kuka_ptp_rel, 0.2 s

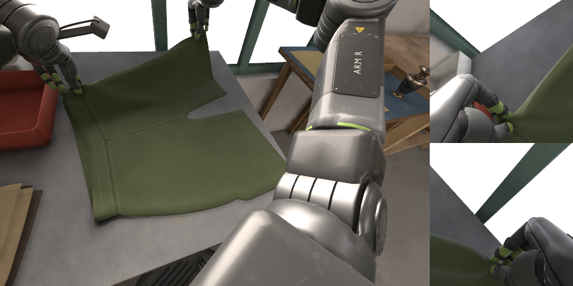R joints -32 121 36 66 108 -51 11, 623 -544 129, -1 0 -100, 98 -21 -1, 0, tips 15 39 124, 22 51 126, 3 50 125, -12 47 122, -28 49 109. L joints 107 -6 -85 61 62 -73 54, 635 -146 79, -1 0 -100, -96 27 1, 0, tips 16 -36 124, 22 -51 126, 9 -51 126, -13 -48 121, -27 -49 109. Torso joints 139. Base. Head -48 45. Camera 164 -64 422, 29 -53 -80, -73 -67 17

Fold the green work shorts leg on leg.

R: PTP_REL {A1 3.68, A2 -0.85, A3 -0.50, A4 2.07, A5 -1.07, A6 -2.39, A7 0.64}
L: PTP_REL {A1 0.85, A2 0.49, A3 0.52, A4 1.65, A5 0.17, A6 -1.73, A7 1.38}
